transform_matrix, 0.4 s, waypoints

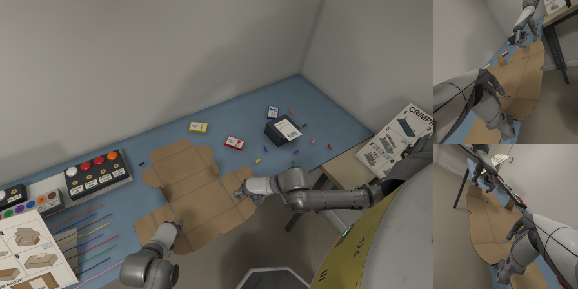R 409 -134 40, 17 11 -98, 83 53 20, 32, tips 14 16 122, 16 81 124, 7 47 80, -11 43 71. L 498 149 40, 8 -19 -98, -37 91 -20, 32, tips 14 -16 123, 17 -81 123, 6 -47 80, -11 -44 71. Base. Camera 224 261 927, 40 -46 -79, -74 -67 2
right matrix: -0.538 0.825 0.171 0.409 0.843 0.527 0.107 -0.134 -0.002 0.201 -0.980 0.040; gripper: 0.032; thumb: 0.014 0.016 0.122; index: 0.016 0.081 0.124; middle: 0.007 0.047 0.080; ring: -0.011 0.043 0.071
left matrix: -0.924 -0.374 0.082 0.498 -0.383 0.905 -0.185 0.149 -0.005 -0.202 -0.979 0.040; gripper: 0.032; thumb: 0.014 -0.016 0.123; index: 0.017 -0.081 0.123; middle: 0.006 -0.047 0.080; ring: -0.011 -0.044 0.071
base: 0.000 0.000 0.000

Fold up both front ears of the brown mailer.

right matrix: -0.537 0.826 0.171 0.418 0.844 0.525 0.110 -0.105 0.001 0.204 -0.979 0.064; gripper: 0.021; thumb: 0.016 0.028 0.121; index: 0.017 0.081 0.123
left matrix: -0.923 -0.377 0.079 0.488 -0.385 0.903 -0.191 0.119 0.000 -0.206 -0.978 0.064; gripper: 0.021; thumb: 0.016 -0.026 0.121; index: 0.017 -0.082 0.123; ring: -0.011 -0.044 0.072
